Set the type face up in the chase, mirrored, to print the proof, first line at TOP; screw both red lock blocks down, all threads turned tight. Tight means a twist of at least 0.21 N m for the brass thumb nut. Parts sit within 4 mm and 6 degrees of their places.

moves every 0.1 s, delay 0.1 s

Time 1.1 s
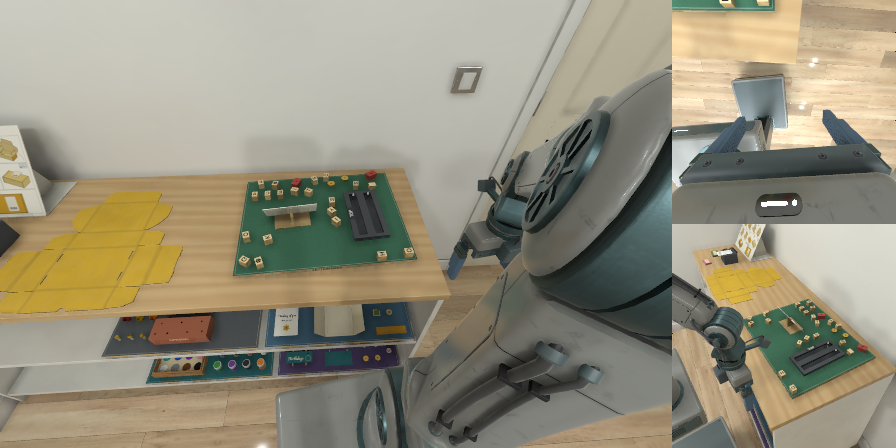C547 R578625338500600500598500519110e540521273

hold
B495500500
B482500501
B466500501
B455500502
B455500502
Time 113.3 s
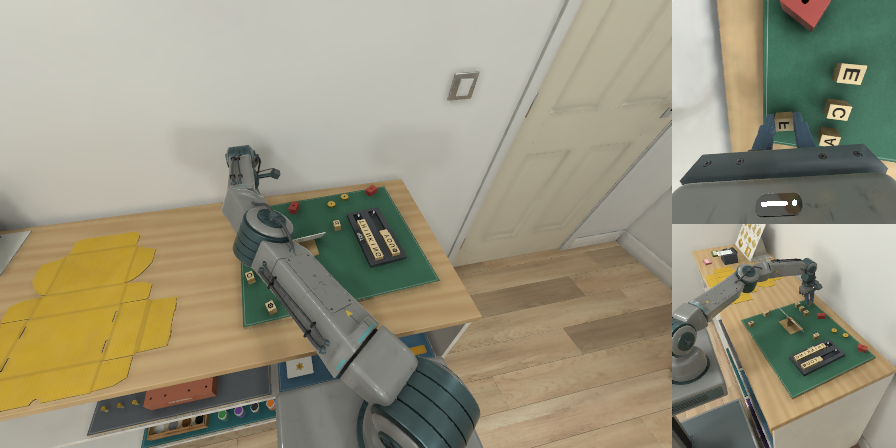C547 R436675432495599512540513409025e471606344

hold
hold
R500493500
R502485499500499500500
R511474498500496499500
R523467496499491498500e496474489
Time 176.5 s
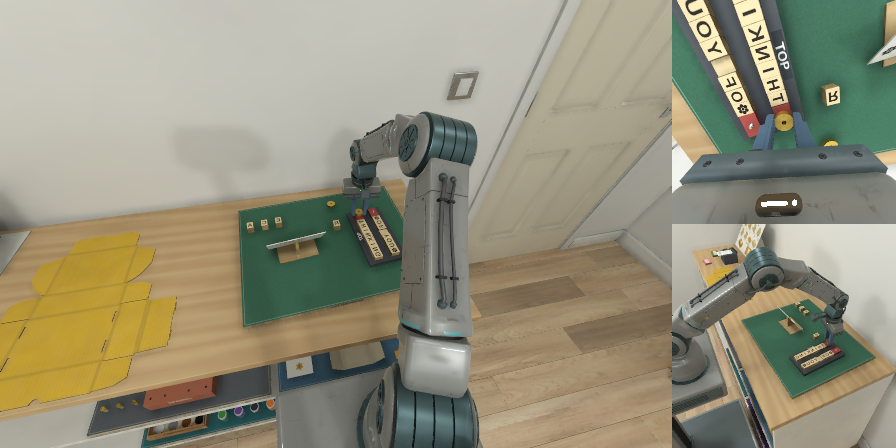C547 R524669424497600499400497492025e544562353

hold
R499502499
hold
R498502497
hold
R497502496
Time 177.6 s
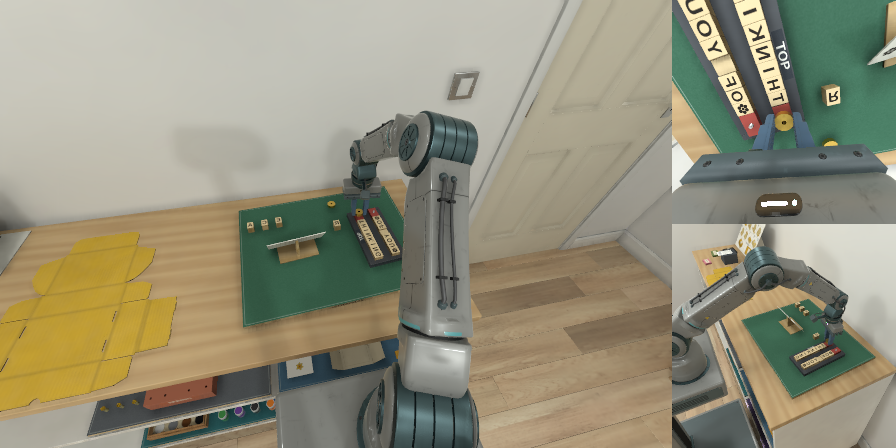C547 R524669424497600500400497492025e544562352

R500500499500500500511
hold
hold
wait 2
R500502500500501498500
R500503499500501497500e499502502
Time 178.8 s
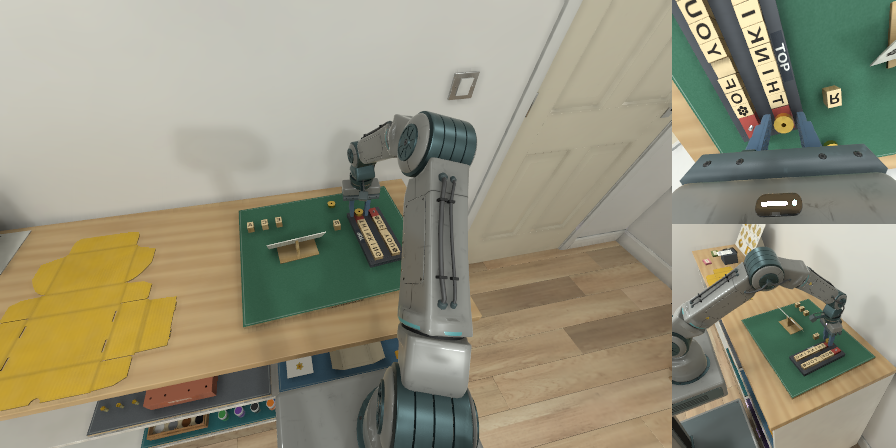C547 R524669424500600500400500492036e544562352

R500501501500548500500
R500500501500556500500
R501500500500557500500
R501500500500557500497
R501500499500558500500
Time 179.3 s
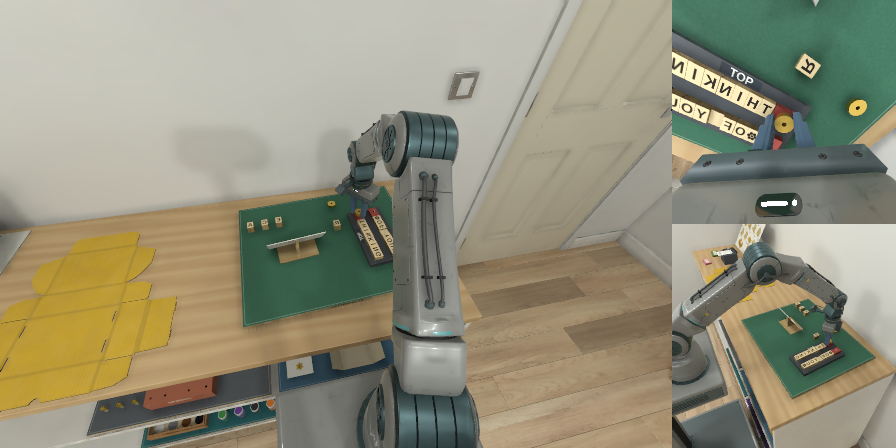C547 R524670424500600500438500579026e536561352

R502500499500558500500
R502500498500557500500e479498498
R502500498500557500500
R502500497499555500500
R502500497499542500500
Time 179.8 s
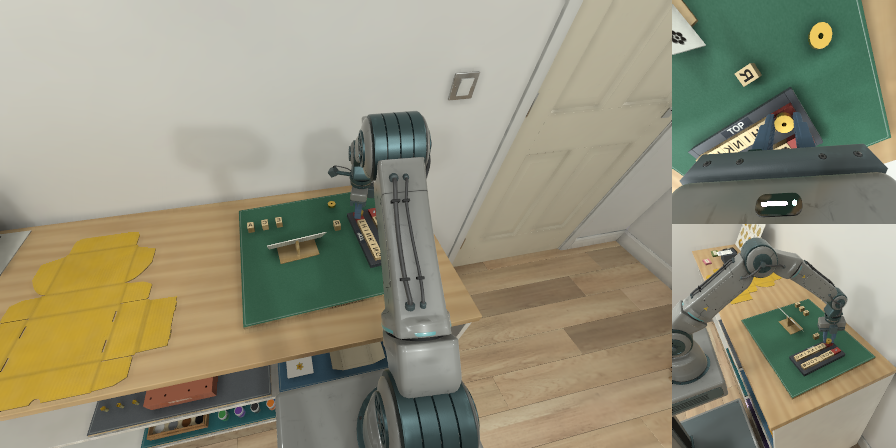C547 R523670425499600501538500592026e526561351

R502500496499528499500
R502500496499520499500
R502500496499519500500
R501500496499519500500
R501500496499521500500
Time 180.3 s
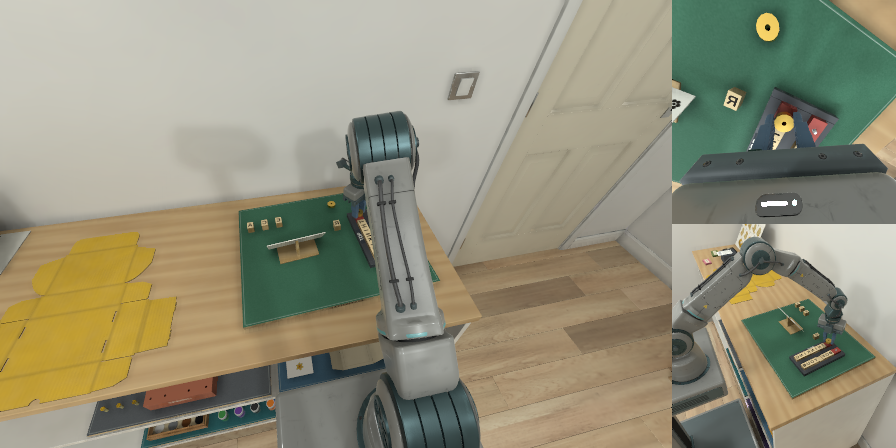C547 R524670425499600501574500567026e522561351

R500500496499534500500
R500501496499549500500
R500501496499556500500e478506499
R500501496498557500500
R500501496498557500500
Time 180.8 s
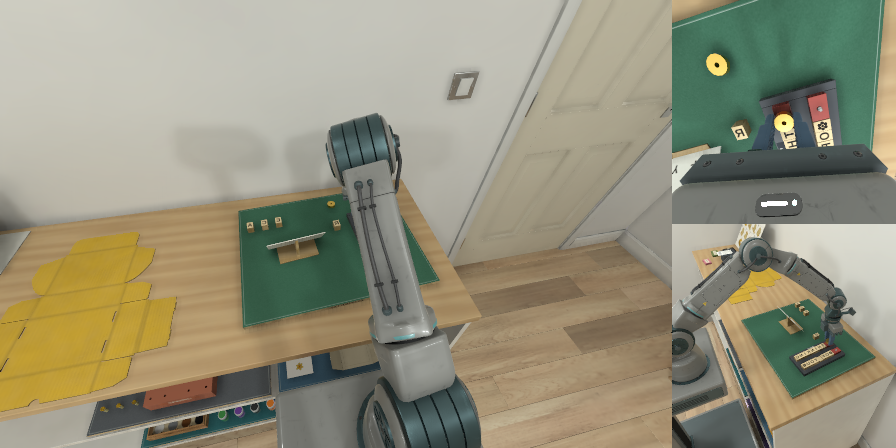C547 R524670425500600501599500487026e513563350

R499501496499557500500
R499501496499557501500
R499501496499558501500
R499501496499558500500
R499501497499557500500e480511499
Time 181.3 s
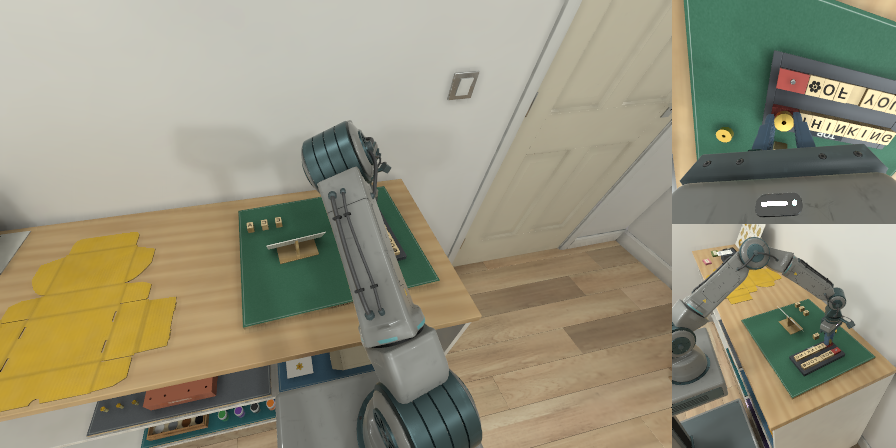C547 R524670424500600501536501407026e504567350

R499501497499557501500
R499501497499557501500
R499501497499557500500
R499501497499558500500
R499501497499558501500
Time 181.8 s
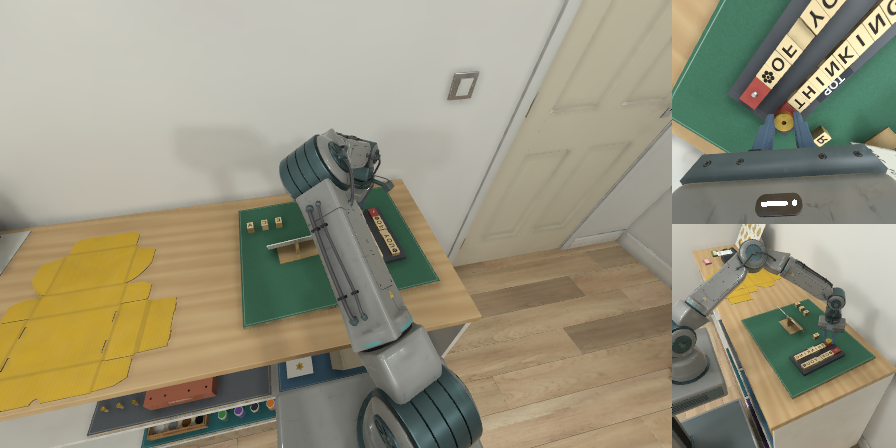C547 R524670425500600500436500424026e496573350

R499501497500557501500e484514499
R499501497499557500500
R499501497499554500510
R499501497499534500500
R500501498499512500500
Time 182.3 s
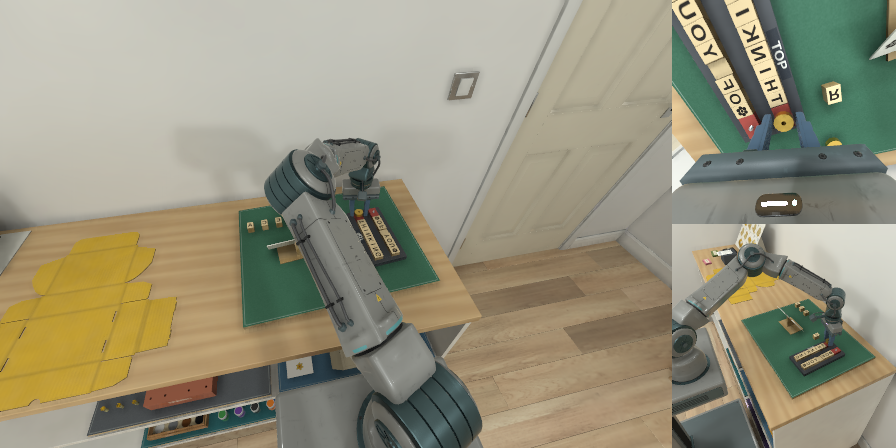C547 R524670424500600500400500506036e490579349

hold
R501501499500496500500
R501500499500477500500
R501500500500456500500
R501500500500446500500
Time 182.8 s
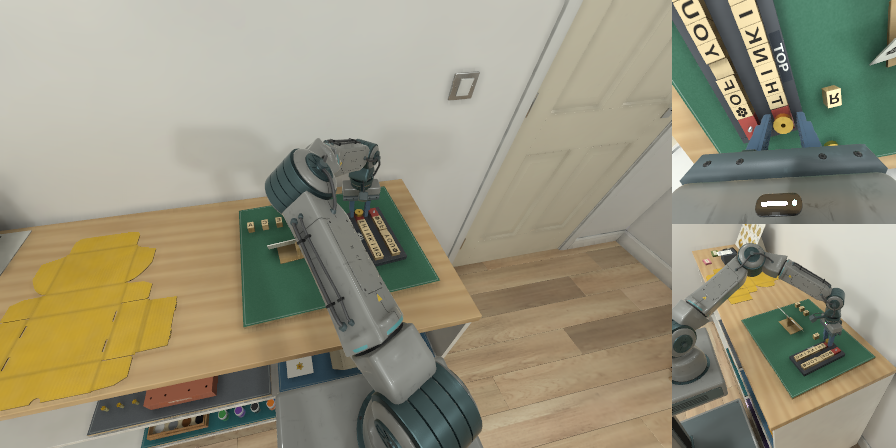C547 R524670424500600500403500474036e492577350

R500499500500444500500e510490500
R499499500500444500500
R500500500500445500500
R500500500500445500500
R500500500500444500500
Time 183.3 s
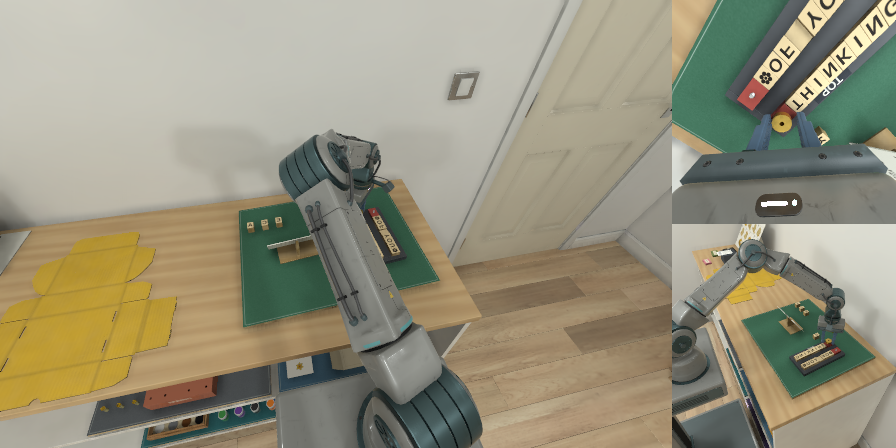C547 R524670424500600500473500404036e499571350

R500500500500444500500
R500500500500444500500e513492500
R500499500500444500500
R500500500500445500500
R500499500500445500500
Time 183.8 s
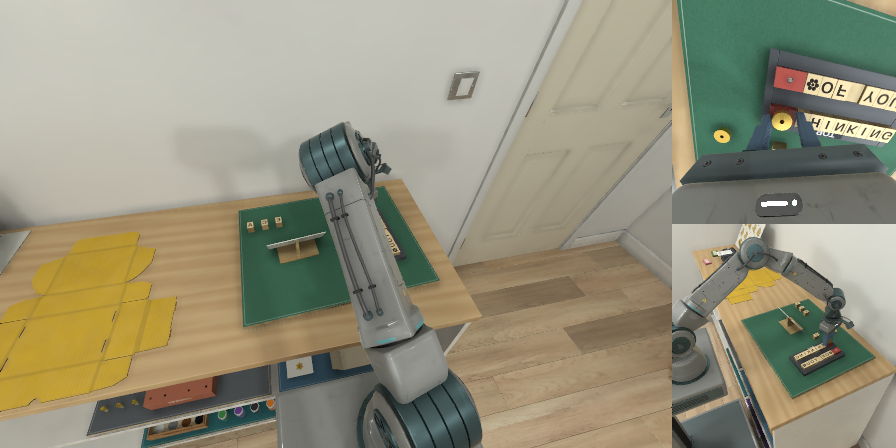C547 R524670424500600500570500428036e507565350

R500500500500444500500
R500500500500444499500
R501499500500445499500
R500500499500445500500
R500500500500444500500e516496501
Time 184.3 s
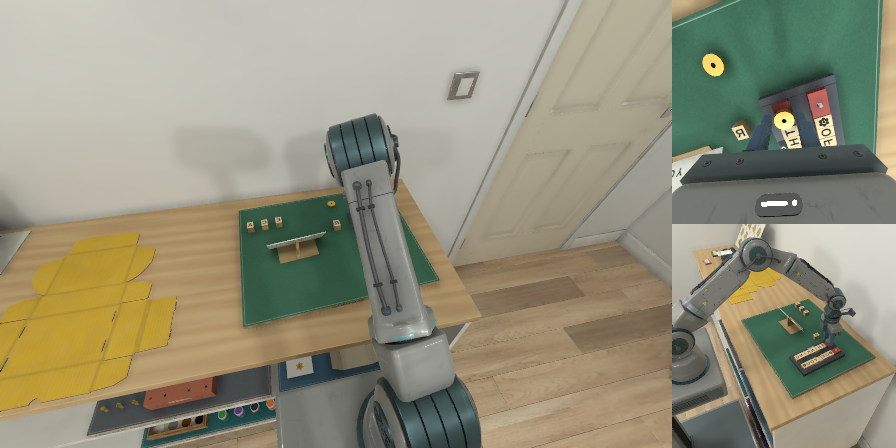C547 R524670424500600500597500524036e517562350

R500500500500444500500
R500500500499445500500
R501500500499445500500
R500500500500444500500
R500500500500444500500
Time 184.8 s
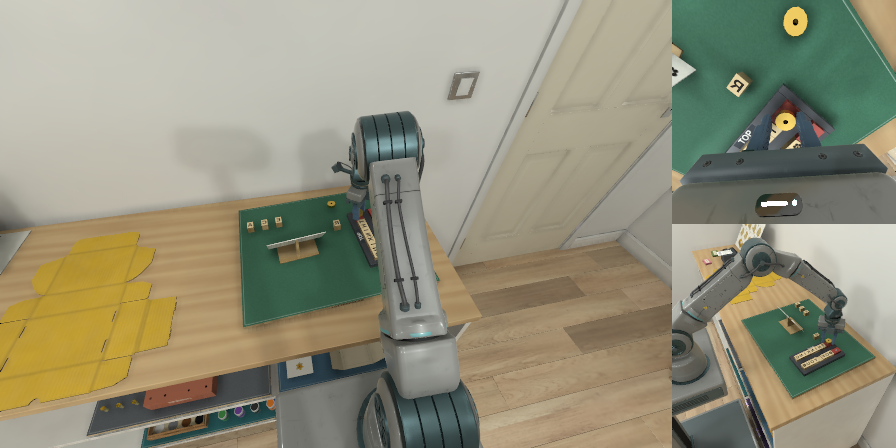C547 R524670424500600500528500596036e527561351

R500500500500445500500
R500500500500445500500e514499501
R500500500500448500500
R500500500500467500500
hold
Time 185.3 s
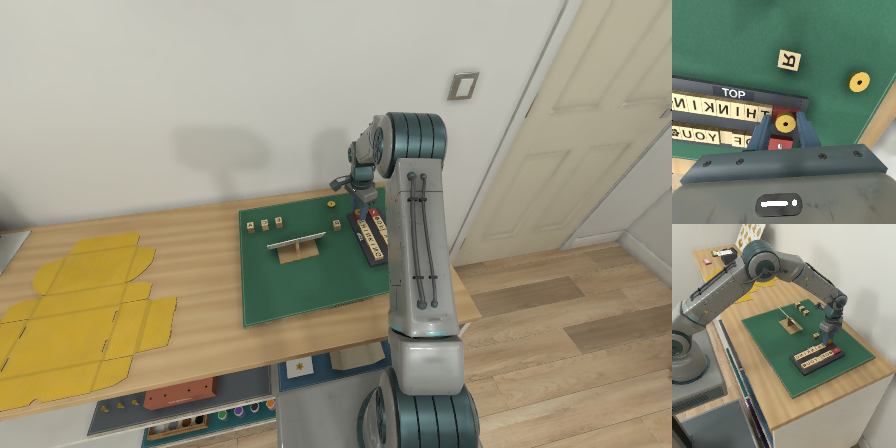C547 R524670424500600500442500581036e534561352

hold
hold
R500499500500523500488
R500499500500546500500
R500500498500555500500
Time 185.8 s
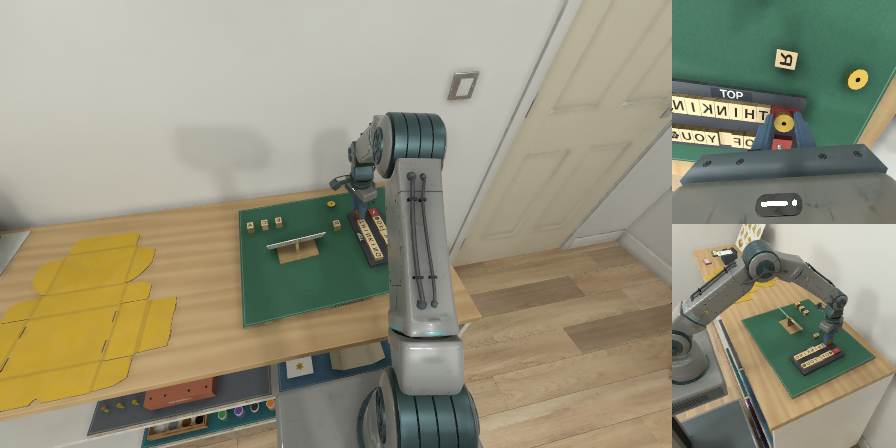C547 R524670424500600500470500595027e532561352

R500500498500556500500
R500500498500557500495
R500500497500557500500
R500500497499556500500
R500500497499556500500e479504498
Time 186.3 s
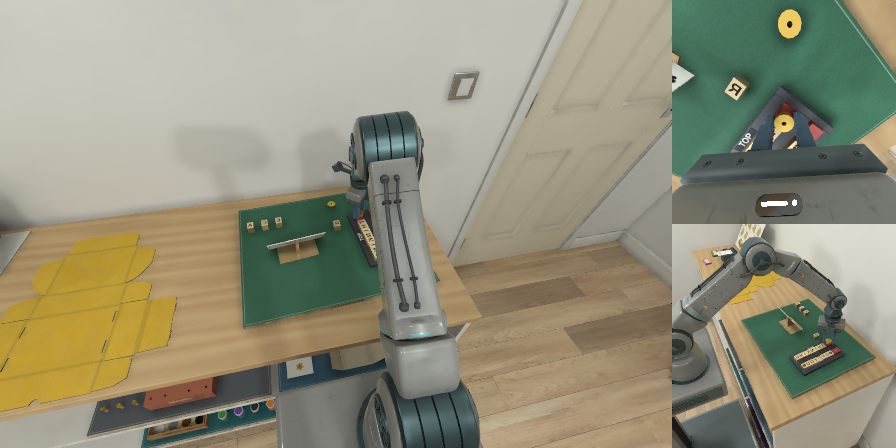C547 R524670424500600501568500574027e522561351

R500500497499556500500
R500500497499556500500
R499500496499556501500
R499500496499556501500
R499500497499556500500
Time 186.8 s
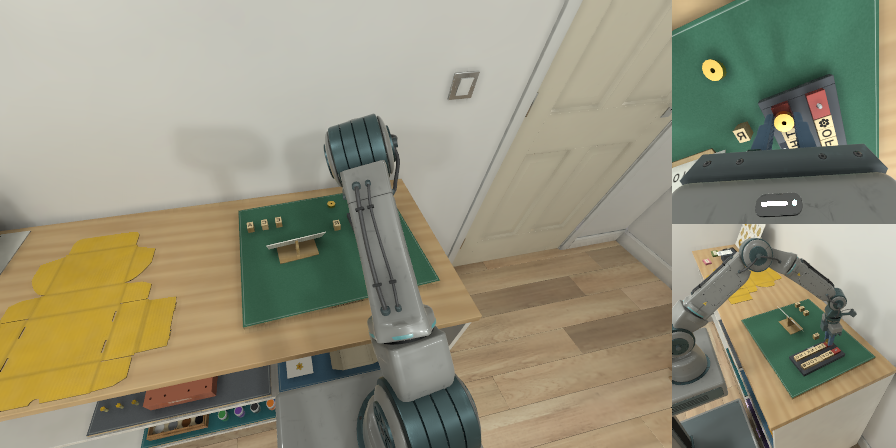C547 R524670424500600500598500479026e513563350

R499500499500556500500e478508499
R500500499500556500500
R500500499500556500500
R501500499500556500500
R501500498500556500500
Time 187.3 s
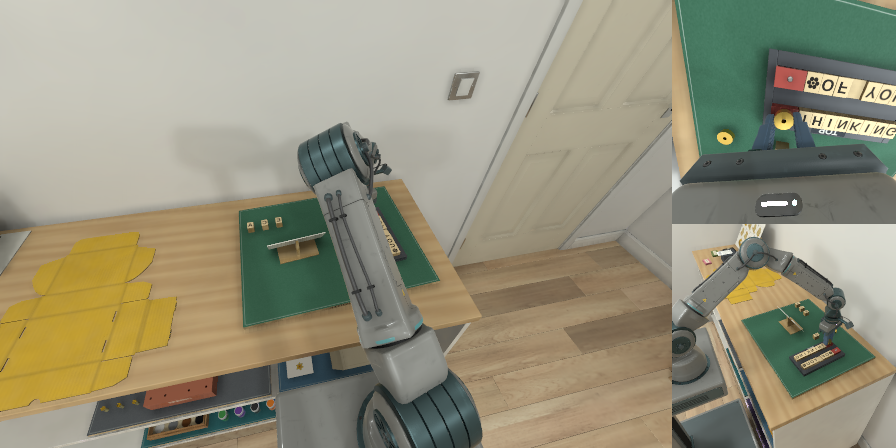C547 R523670424500600500531500405025e503568350

R501500498500556500500
R501500497499556500500
R502500497499556500500
R501500496499553500500e485512499
R501500496499540500500e487510499
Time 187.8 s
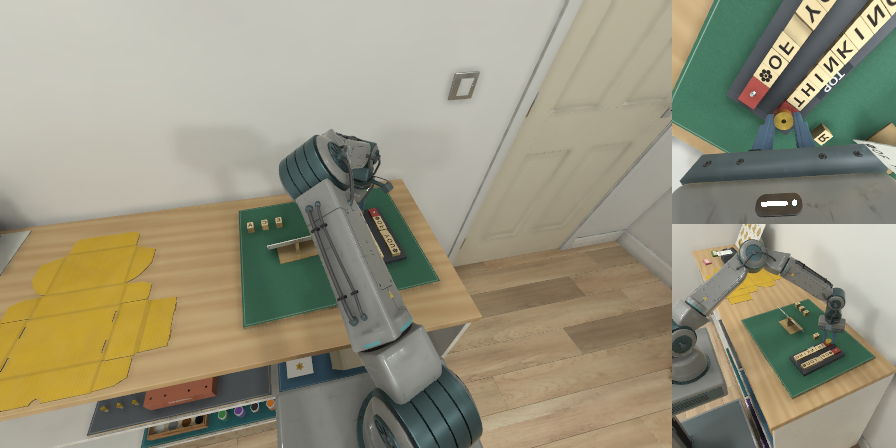C547 R524670425500600501435500424026e496573349

R501500496499527500500
R501500495499520500500
R501500495499518500500
R500500496498518500500
R499500496499521500500
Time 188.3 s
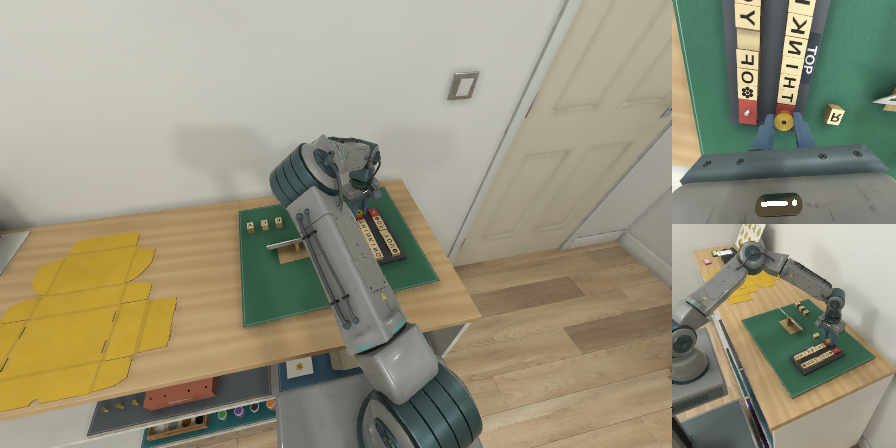C547 R524670424500600501409500458026e493576349

R499500497499534500500
R499500497499543500510
R499500497499531500500
hold
hold
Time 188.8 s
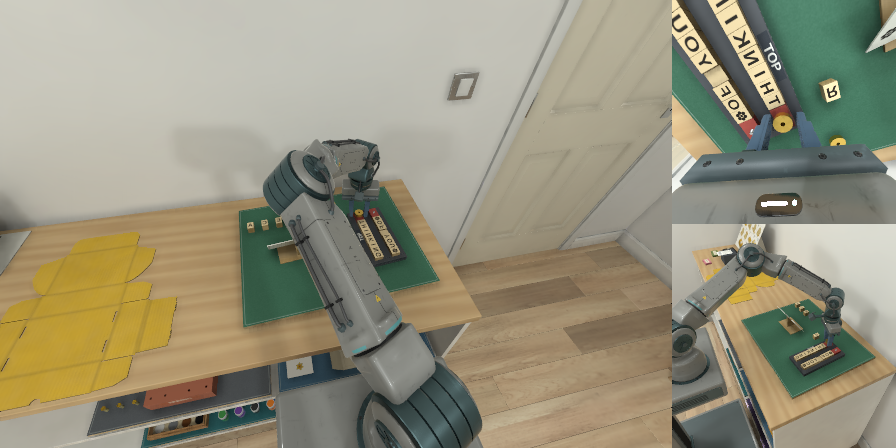C547 R524670424500600501400500508036e490578349

R501501500499496500500
R501500499499477500500e504498501
R501500500500456500500
R500500500500446500500
R500499500500444500500
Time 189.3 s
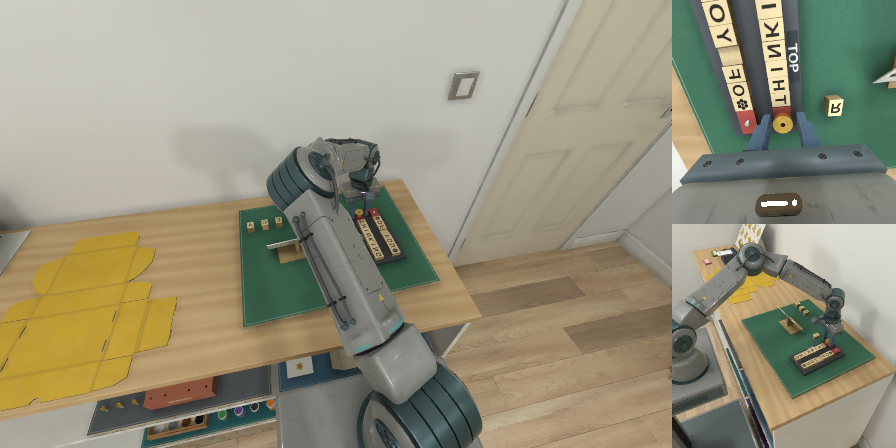C547 R524670424500600500411500455036e493576350

R500500500500444500500e511490500
R501500500500445500500
R500500500500445500500
R500499500500444500500
R500499500500444500500
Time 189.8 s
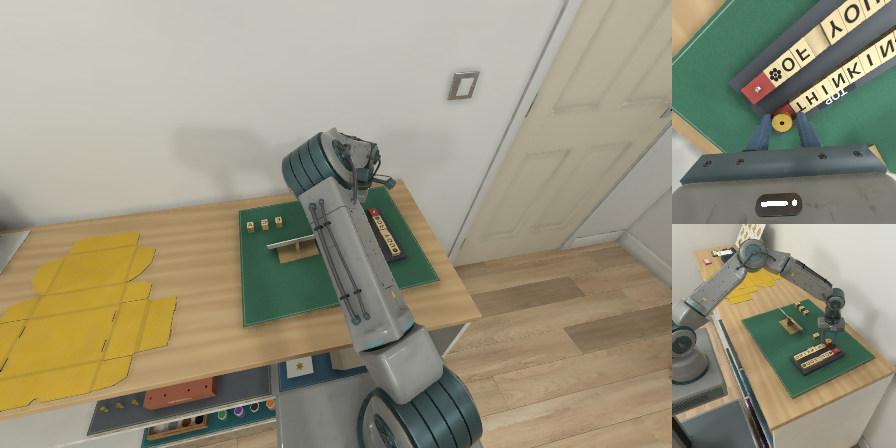C547 R524670424500600500494500400036e500569350

R500500500500444500500e513492501
R500500500500444500500
R500500500500445500500
R500499500500445500500
R500499500500444500500
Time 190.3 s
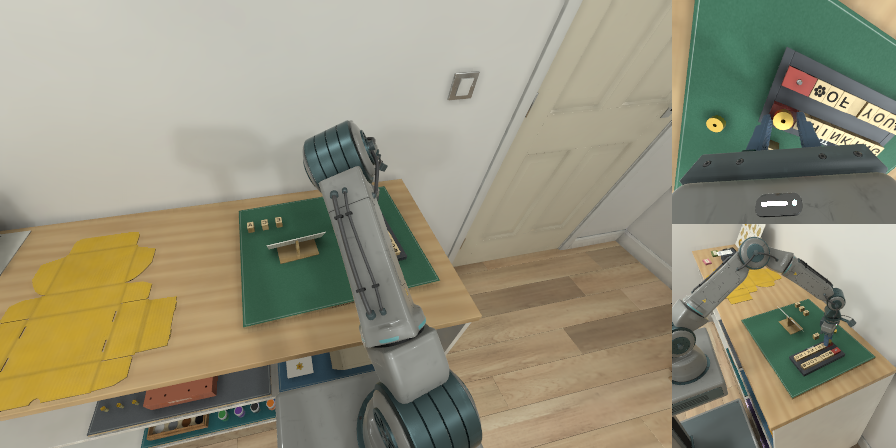C547 R524670424500600500583500444036e509565350

R500500500500444500500
R501500500500445499500
R501500500500445499500
R500500500500444500500e515496501
R500500500499444500500
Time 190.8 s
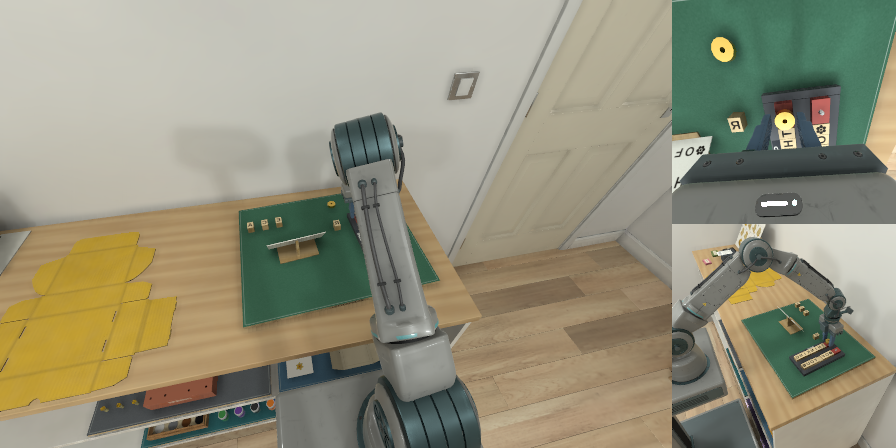C547 R524670424500600500590500544036e518562351

R499500500499445500500
R500500500500445500500
R501500500500444500500
R500500500500444500500
R500500500500445500500
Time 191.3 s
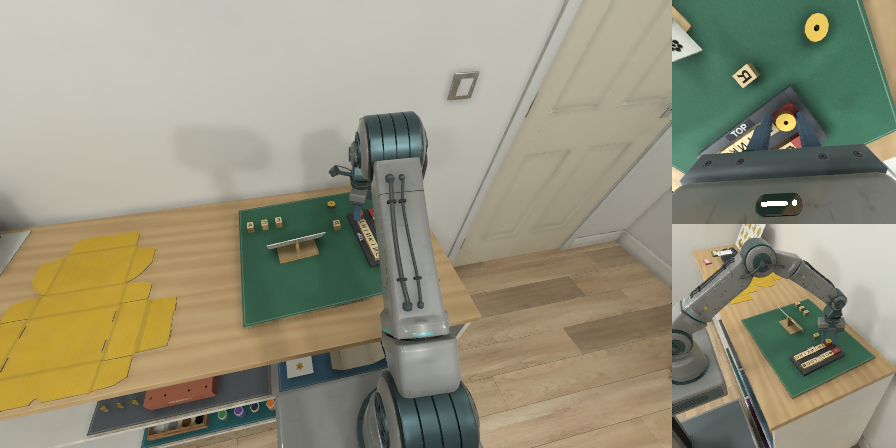C547 R524670424500600500507500600036e528561352

R500500499500445500500
R500499500500448500500
R500500500500467500500
R500500500
hold
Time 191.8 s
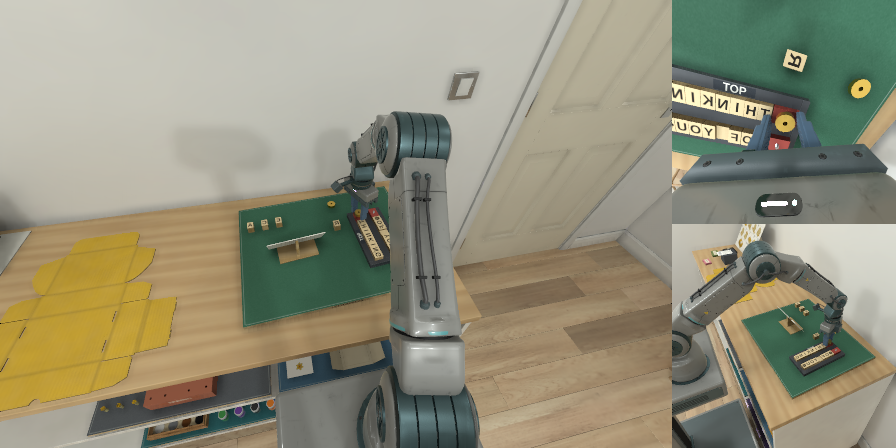C547 R524670424500600500441500581036e535561352

hold
R500500500500523500488
R500500500500546500500e481499498
R500500499500555500500
R501500499500557500500
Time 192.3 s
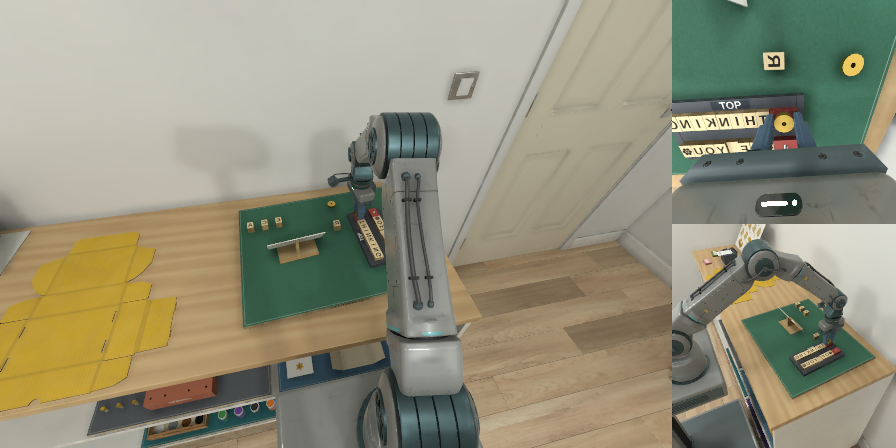C547 R524670424500600500490500600027e529561351

R501500498500557500500
R501500498500556500495
R501500497500556500500
R501500497499557500500
R500500497499557500500
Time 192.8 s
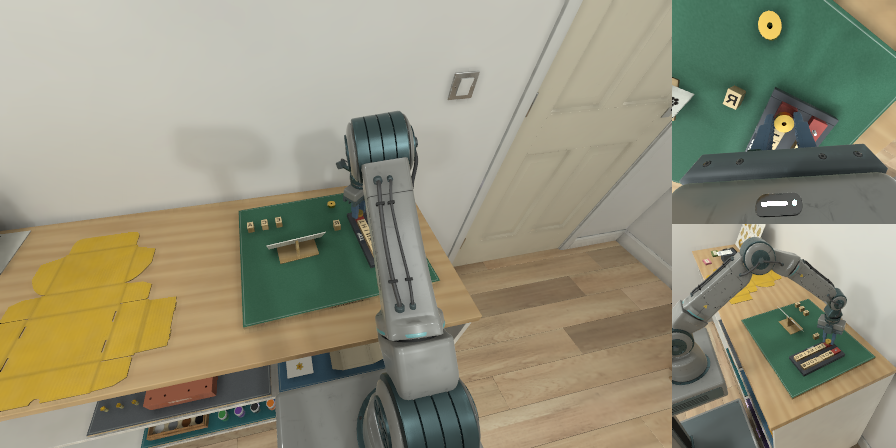C547 R524670424500600501581500558027e520561351

R500500497499554500500
R500500496499541500500e484504499
R500500496499527501500e488503499
R499500496499520501500e491502499
R499500496499518500500e493502499
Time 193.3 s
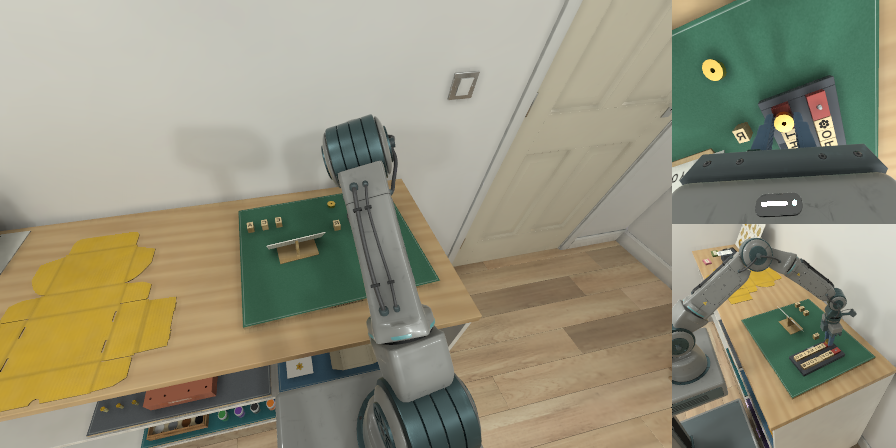C547 R524670424500600501600500494027e513563350

R498500497499518500500
R499500497499521500500
R499500498499535501500
R499500498499548501500
R499500499500554500500
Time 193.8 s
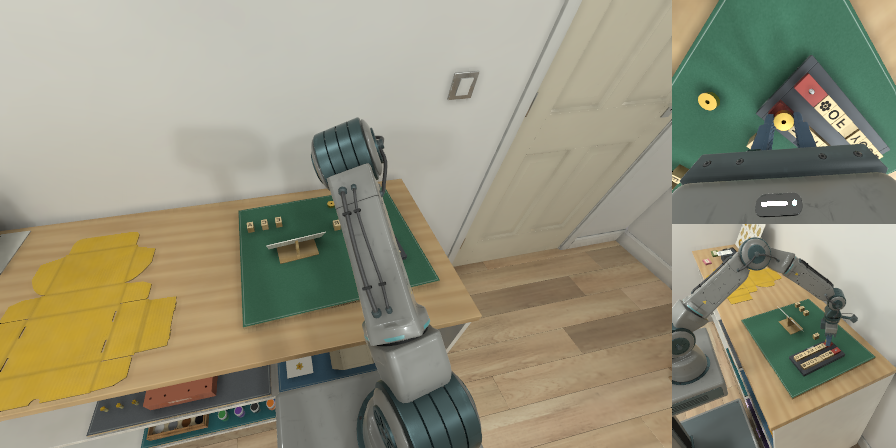C547 R524670424500600500581500441026e508565350

R500500500500556500500
R501500499500556500500
R501500499500556500500
R501500498500556500500e483510499
R501500498500553500500
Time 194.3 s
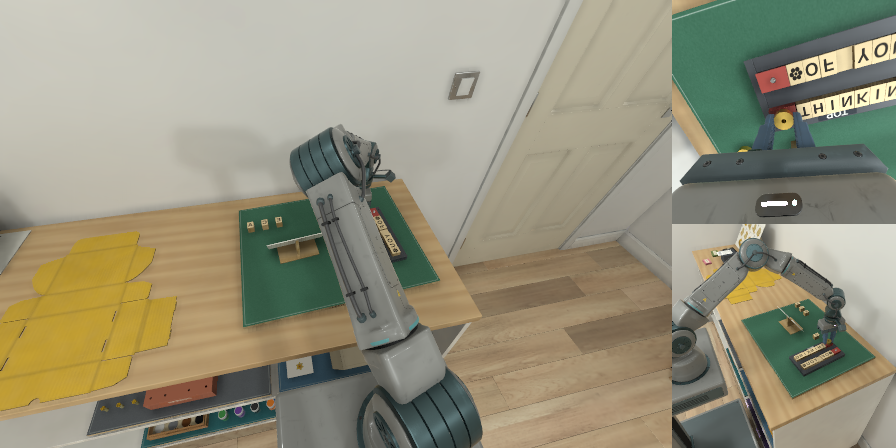C547 R524670424500600500490500401025e500570350

R501500498500540500500
R501500497499527500500
R501500497499520500500
R501500497499519500500
R501500497499518500500
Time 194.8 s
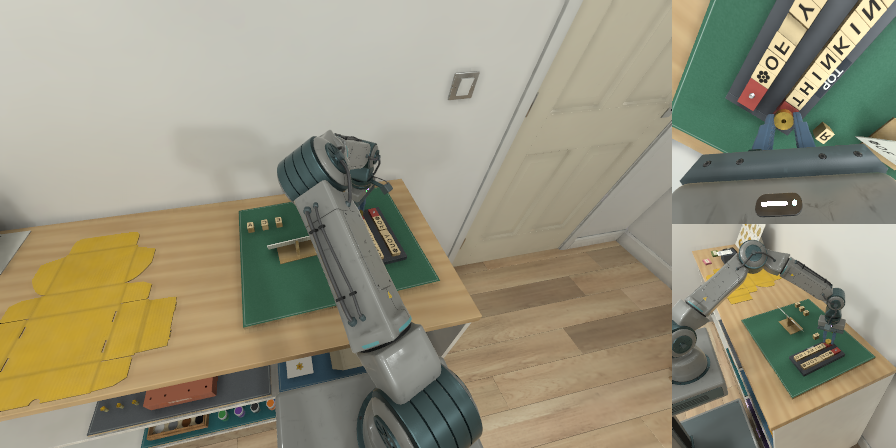C547 R524670425500600501440500420025e496573349

R501500496499521500500
R501500496499534500500e489509499
R501500496499547500500
R500500496499554500500
R499500496499552500510
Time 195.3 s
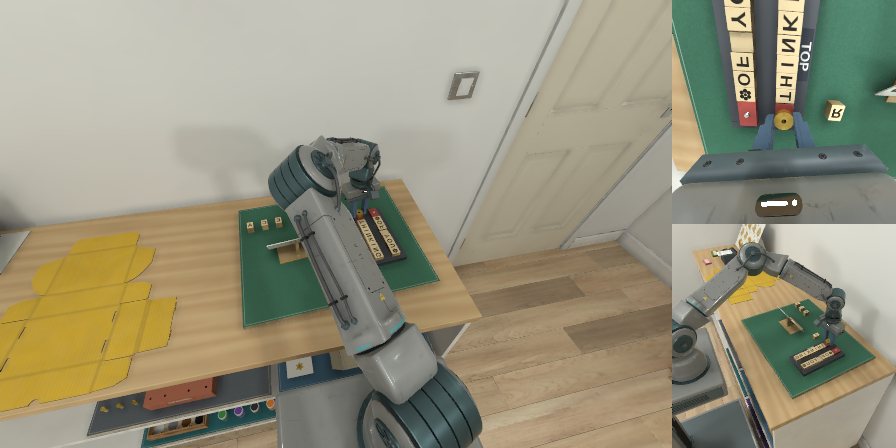C547 R524670425500600501402500478026e491577349

R499500496499533500500
hold
hold
R501501500499496500500
R501500500499477500500
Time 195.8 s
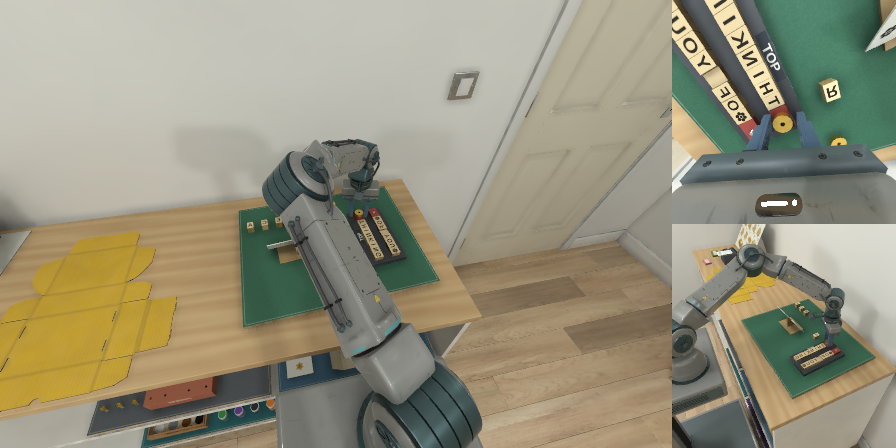C547 R524670424500600500400500505036e490579349

R501500500500456500500e508493501
R501500500500446500500
R500500500500445500500
R500499500500445500500
R500499500500444500500
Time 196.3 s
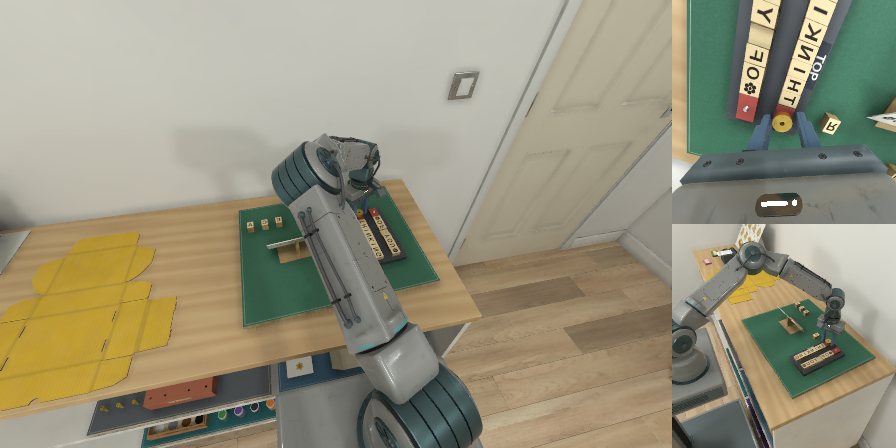C547 R524670424500600500436500423036e496573350

R500500500500444500500e512490501
R501500500500444500500
R500500500500444500500
R500499500500445500500
R500500500500445500500
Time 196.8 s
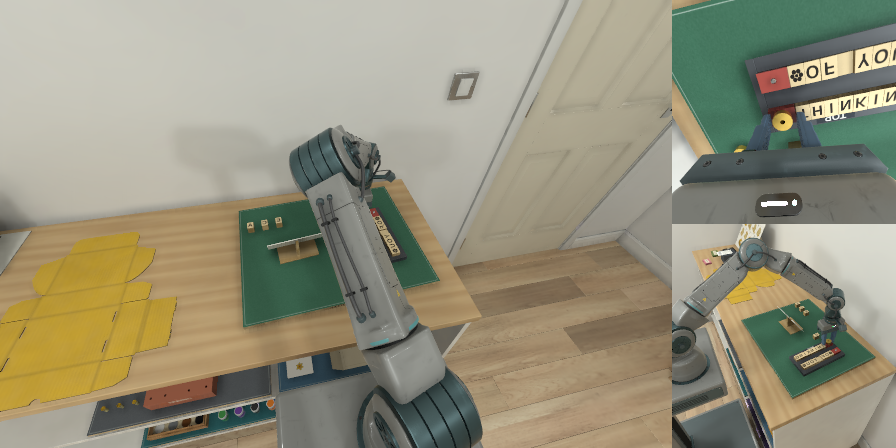C547 R524670424500600500535500406036e503568350

R500500500500444500500e514493501
R500500500500444500500
R500500500500444500500
R500500500500445500500
R500499500500445499500
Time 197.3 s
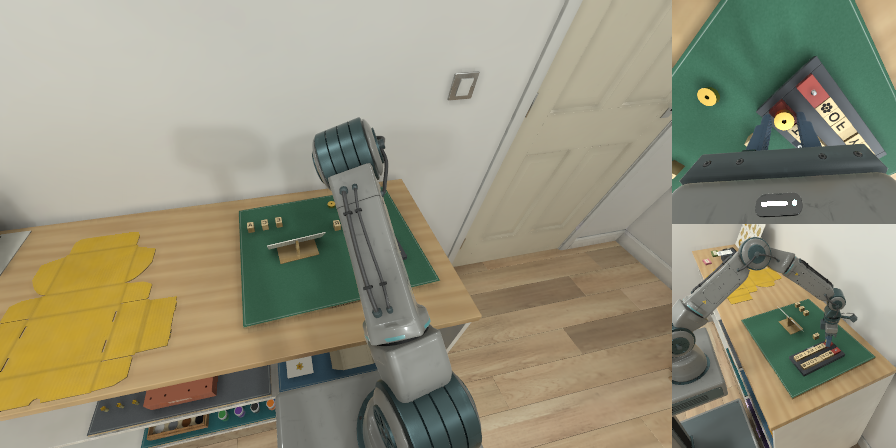C547 R524671424500600500599500483036e512564350

R500499500500444499500
R500500500500444500500
R501500500499445500500
R500500500499445500500e515498501
R500500500500444500500
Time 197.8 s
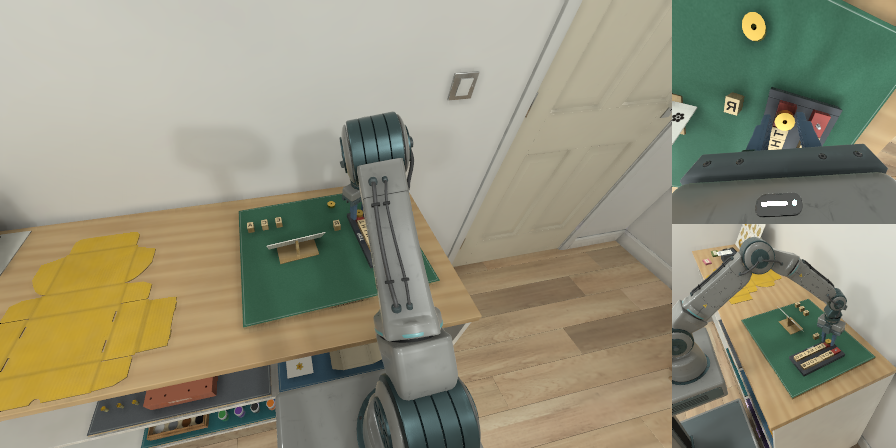C547 R524670424500600500565500576036e522561351

R500500499500444500500
R501500499500445500500
R500500500500445500500
R500500501500444500500
R500500501500448500500
